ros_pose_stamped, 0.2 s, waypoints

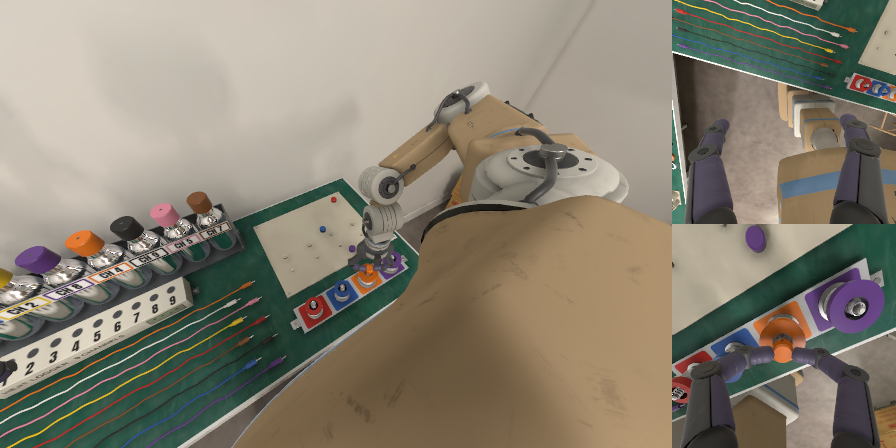R 194 -360 71, 0 0 -100, -74 -67 0, 17, tips 0 -18 129, 0 15 130. L 294 182 448, 0 0 -100, 0 -100 0, 126, tips 0 75 146, 0 -74 147. Base. Head -49 51. Camera 67 -59 665, 41 -48 -77, -76 -65 0
right_pose: {position: {x: 0.1940, y: -0.3599, z: 0.0712}, orientation: {x: 0.913, y: -0.407, z: 0.001, w: 0.000}}
right_gripper: {position: 0.0166}
right_thumb: {thumb_x: 0.0000, thumb_y: -0.0181, thumb_z: 0.1295}
right_index: {index_x: 0.0000, index_y: 0.0151, index_z: 0.1303}
left_pose: {position: {x: 0.2941, y: 0.1825, z: 0.4481}, orientation: {x: -1.000, y: 0.000, z: 0.001, w: 0.000}}
left_gripper: {position: 0.1261}
left_thumb: {thumb_x: 0.0000, thumb_y: 0.0746, thumb_z: 0.1460}
left_index: {index_x: 0.0000, index_y: -0.0740, index_z: 0.1466}
base: {forward: 0.0000, left: 0.0000, turn_left: 0.000}
head: {pan: -0.861, tilt: 0.883}

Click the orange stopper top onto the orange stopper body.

right_pose: {position: {x: 0.1929, y: -0.3599, z: 0.0657}, orientation: {x: 0.914, y: -0.407, z: 0.001, w: 0.000}}
right_gripper: {position: 0.0020}
right_thumb: {thumb_x: 0.0000, thumb_y: 0.0079, thumb_z: 0.1115}
right_index: {index_x: 0.0000, index_y: -0.0219, index_z: 0.0983}
left_pose: {position: {x: 0.2942, y: 0.1826, z: 0.4480}, orientation: {x: -1.000, y: 0.000, z: 0.000, w: 0.000}}
